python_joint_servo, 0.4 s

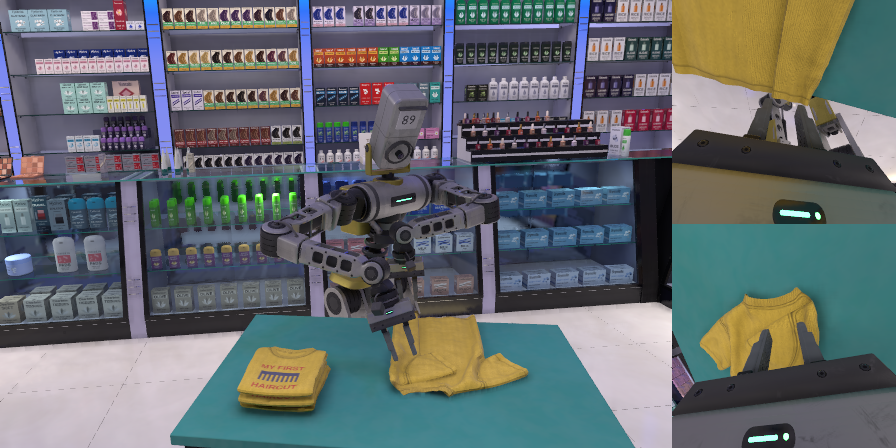R joints 66 78 -78 104 -105 58 -108, 469 -387 79, 39 7 -92, -62 -72 -32, 36. L joints 87 -14 -101 102 -94 88 -112, 232 -108 77, 4 11 -99, -74 -66 -11, 32. Torso joints 407. Base. Camera 1229 -1220 679, -75 62 -24, 64 76 -3
right.servo_j([1.160, 1.364, -1.364, 1.822, -1.831, 1.013, -1.882])
right.gripper.move(0.036)
left.servo_j([1.515, -0.243, -1.757, 1.781, -1.649, 1.531, -1.946])
left.gripper.move(0.032)
torso.move(0.407)
base.move(0.000, 0.000, 0.000)

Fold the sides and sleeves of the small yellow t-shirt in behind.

right.servo_j([1.274, 1.128, -1.409, 1.769, -1.923, 1.172, -1.840])
left.servo_j([1.544, -0.080, -1.733, 1.821, -1.634, 1.514, -2.074])
torso.move(0.405)
